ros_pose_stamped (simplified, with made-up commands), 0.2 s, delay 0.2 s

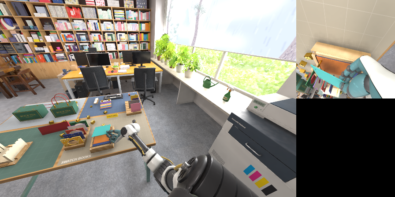R 604 -208 97, 85 53 7, -4 20 -98, 0, tips 15 37 125, 24 52 126, 6 52 125, -10 41 60, -22 40 55. Base. Head -46 32. Camera 56 -68 712, 59 -60 -54, -72 -70 0
pose: {position: {x: 0.6040, y: -0.2080, z: 0.0972}, orientation: {x: -0.562, y: 0.383, z: -0.294, w: 0.672}}
gripper: {position: 0.0000}
thumb: {thumb_x: 0.0154, thumb_y: 0.0374, thumb_z: 0.1246}
index: {index_x: 0.0242, index_y: 0.0518, index_z: 0.1257}
middle: {middle_x: 0.0060, middle_y: 0.0519, middle_z: 0.1255}
ring: {ring_x: -0.0097, ring_y: 0.0413, ring_z: 0.0604}
little: {little_x: -0.0215, little_y: 0.0401, little_z: 0.0546}
base: {forward: 0.0000, left: 0.0000, turn_left: 0.000}
head: {pan: -0.798, tilt: 0.564}

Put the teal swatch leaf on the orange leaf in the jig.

pose: {position: {x: 0.6036, y: -0.2078, z: 0.0886}, orientation: {x: -0.560, y: 0.389, z: -0.289, w: 0.673}}
thumb: {thumb_x: 0.0153, thumb_y: 0.0433, thumb_z: 0.1226}
index: {index_x: 0.0228, index_y: 0.0491, index_z: 0.1248}
middle: {middle_x: 0.0058, middle_y: 0.0496, middle_z: 0.1245}
ring: {ring_x: -0.0098, ring_y: 0.0410, ring_z: 0.0607}
little: {little_x: -0.0213, little_y: 0.0401, little_z: 0.0545}
head: {pan: -0.796, tilt: 0.564}
